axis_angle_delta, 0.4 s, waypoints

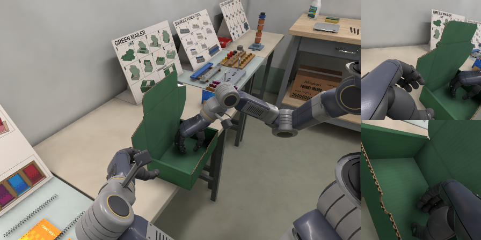R 505 -43 817, 1 0 -100, 76 65 1, 26, tips 14 28 123, 21 68 125, 4 68 125, -13 70 121, -28 72 109. L 499 197 959, -11 -78 -62, -95 26 -15, 46, tips 15 -16 124, 21 -77 125, 4 -78 125, -12 -78 122, -27 -79 109. Base. Camera 211 515 1402, 42 -69 -59, -86 -52 0

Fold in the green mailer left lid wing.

right position: -0.1 0.0 -1.1; rotation: -0.51 0.84 0.15 0.7; gripper: 2.2; thumb: 0.1 0.2 0.0; index: 0.0 -0.2 0.0; middle: 0.0 -0.1 0.0; ring: 0.0 0.0 0.0; little: 0.0 0.0 0.0
left position: 2.2 1.4 0.0; rotation: -0.52 0.41 0.75 13.7; gripper: 4.6; thumb: 0.0 0.0 0.0; index: 0.0 0.0 0.0; middle: 0.0 0.0 0.0; ring: 0.0 0.0 0.0; little: 0.0 0.0 0.0
base: 0.0 0.0 0.0
